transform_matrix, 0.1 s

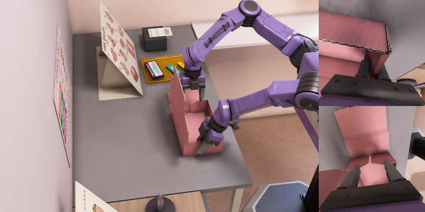R 520 -221 80, 0 11 -99, -100 -3 0, 70. L 531 0 32, 44 -2 -90, -3 100 -3, 22. Camera 805 991 1186, -9 -73 -68, -99 13 0
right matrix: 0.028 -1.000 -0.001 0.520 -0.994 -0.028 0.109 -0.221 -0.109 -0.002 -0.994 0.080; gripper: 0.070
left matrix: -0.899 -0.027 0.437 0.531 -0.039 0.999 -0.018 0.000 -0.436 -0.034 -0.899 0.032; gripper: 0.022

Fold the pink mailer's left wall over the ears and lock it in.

right matrix: 0.027 -1.000 -0.004 0.522 -0.994 -0.028 0.108 -0.222 -0.108 0.001 -0.994 0.069
left matrix: -0.857 -0.034 0.514 0.536 -0.030 0.999 0.015 0.002 -0.514 -0.003 -0.858 0.029; gripper: 0.013
